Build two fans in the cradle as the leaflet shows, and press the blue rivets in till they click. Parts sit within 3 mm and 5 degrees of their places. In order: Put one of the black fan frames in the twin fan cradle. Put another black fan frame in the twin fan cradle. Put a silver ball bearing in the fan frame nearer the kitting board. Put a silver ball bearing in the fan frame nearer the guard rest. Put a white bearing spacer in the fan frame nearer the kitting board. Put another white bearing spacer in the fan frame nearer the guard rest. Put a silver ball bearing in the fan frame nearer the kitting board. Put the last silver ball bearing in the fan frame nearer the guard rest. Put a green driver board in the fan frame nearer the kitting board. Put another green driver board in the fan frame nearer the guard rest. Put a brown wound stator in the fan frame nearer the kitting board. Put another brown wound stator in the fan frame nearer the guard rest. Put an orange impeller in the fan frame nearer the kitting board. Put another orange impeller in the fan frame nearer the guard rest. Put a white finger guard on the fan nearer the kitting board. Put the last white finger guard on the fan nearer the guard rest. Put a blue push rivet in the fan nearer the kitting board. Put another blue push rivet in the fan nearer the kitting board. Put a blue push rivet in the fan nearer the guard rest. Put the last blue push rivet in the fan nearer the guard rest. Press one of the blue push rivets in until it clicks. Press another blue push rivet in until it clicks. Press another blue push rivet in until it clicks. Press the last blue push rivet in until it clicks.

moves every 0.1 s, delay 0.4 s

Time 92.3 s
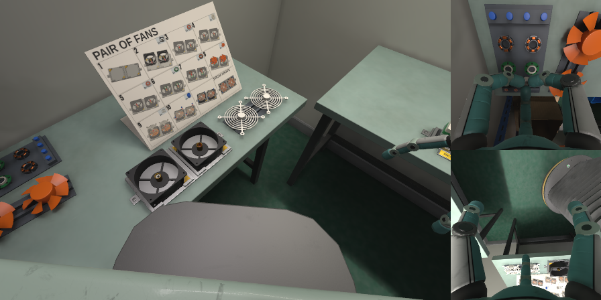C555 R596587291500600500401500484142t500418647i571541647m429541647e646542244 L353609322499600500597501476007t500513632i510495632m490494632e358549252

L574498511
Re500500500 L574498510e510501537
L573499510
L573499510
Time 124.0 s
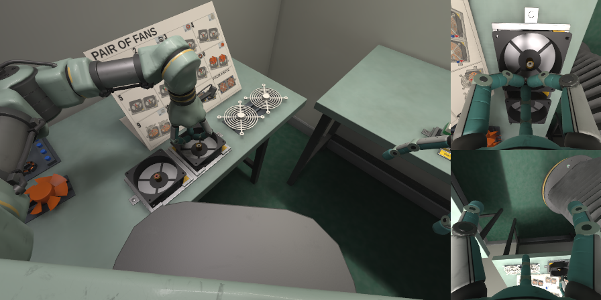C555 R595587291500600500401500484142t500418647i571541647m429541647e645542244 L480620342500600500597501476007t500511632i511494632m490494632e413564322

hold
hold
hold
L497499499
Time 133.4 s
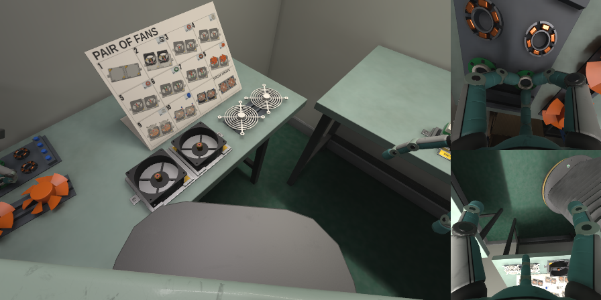C555 R596587291500600500401500484142t500418647i571541647m429541647e646542244 L347632314500600500600500505021t500518633i517490633m484491633e357550248

Lt500498498i496502498m503501498
hold
Lt500497499i497502498m503501498
Li496503498m504502498
Lt500496498i496503497m504503497
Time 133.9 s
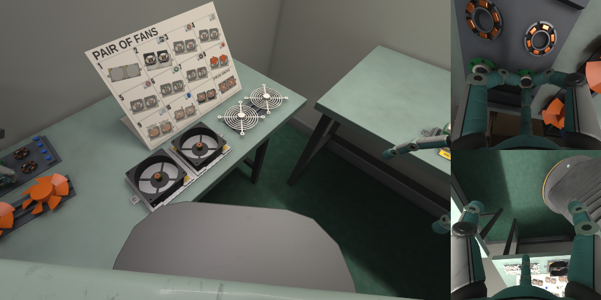C555 R596587291500600500401500484142t500418647i571541647m429541647e646542244 L347632314500600500600500505020t500519632i515491631m485492632e357550248

Li495504497m505503497
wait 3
L500498499
L500497499
L500494500
L500487500
L501479499
L504467499
L511460499
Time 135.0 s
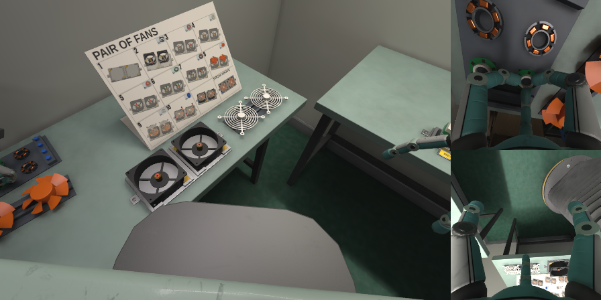C555 R596587291500600500401500484142t500418647i571541647m429541647e646542244 L347632314500600500600500505020t500519632i516492632m485491632e357550248

L528462500499500501500
L547470500498500501500i495503497m504504497
L562481501497500501500
L569490501497500501500
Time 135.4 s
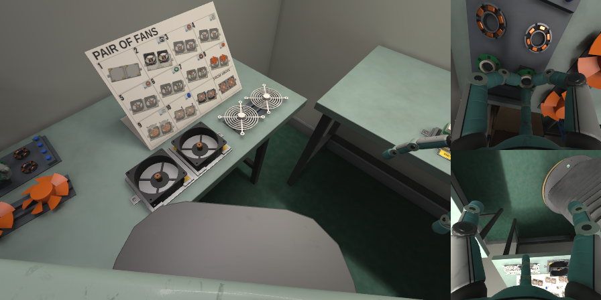C555 R596587291500600500401500484142t500418647i571541647m429541647e646542244 L348624314500600500600500505020t500519632i516492632m485491632e357549246

L572495501497500501500
L572498500497500501500
L572499500497500501500
L572499500497501501500
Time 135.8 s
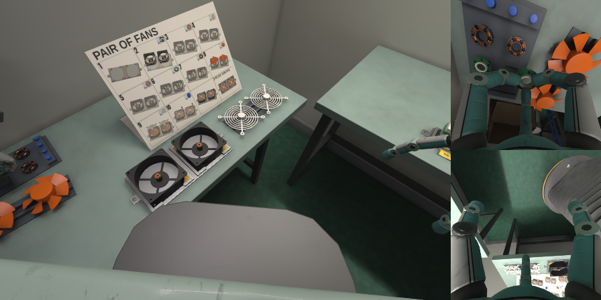C555 R596587291500600500401500484142t500418647i571541647m429541647e646542244 L363617315499600498600501505020t500519632i515492632m485492632e357548246

L572499501498501501500e508511542
L573499501498501501500e511510547
L573499501498500501500
L572499500497500502500
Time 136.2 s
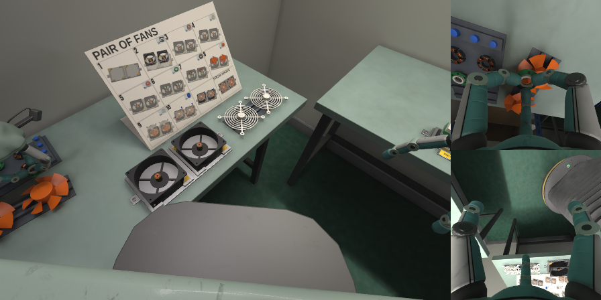C555 R596587291500600500401500484142t500418647i571541647m429541647e646542244 L385617315497600495600503504020t500519632i515492632m485492632e358551254

L572498500
L572498500497500501500
L572498501497500501500
L572499501497500501500
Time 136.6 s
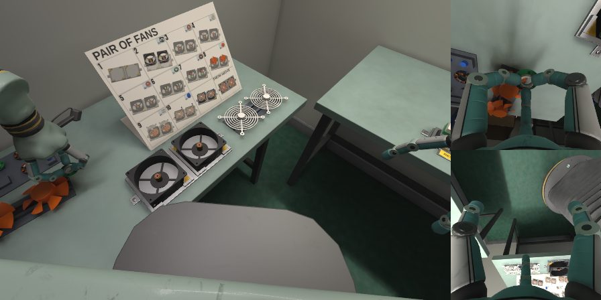C555 R596587291500600500401500484142t500418647i571541647m429541647e646542244 L407617315496600492600505504020t500519632i515492632m485492632e362554268

L572500501497501501500
L570502500497501501500
L565507500
L556513500498500501500i496503497m503505497
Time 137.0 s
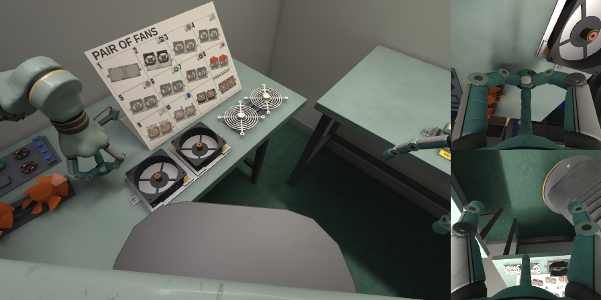C555 R596587291500600500401500484142t500418647i571541647m429541647e646542244 L429616316494599489600506503020t500519632i515492632m485492632e371558287

L540518499498500501500
L525519499
L512514499
Lm505502498
